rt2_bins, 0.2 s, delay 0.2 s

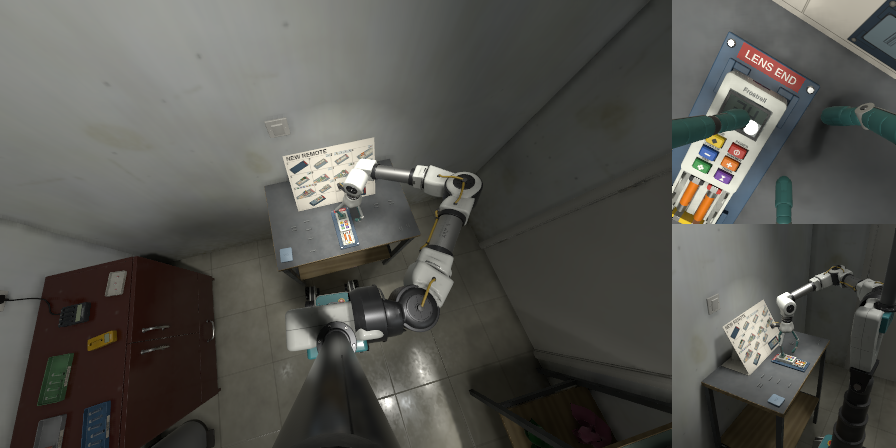R 484 -142 42, 0 2 -100, 12 -99 -2, 70, tips 0 -40 198, 37 21 199, -37 21 200. Base. Camera 45 -15 1070, 36 -5 -93, -14 -99 0

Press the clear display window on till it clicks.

0 128 128 127 128 128 128 148 128 127 128 128 128 128 128 128 128 128 128 128
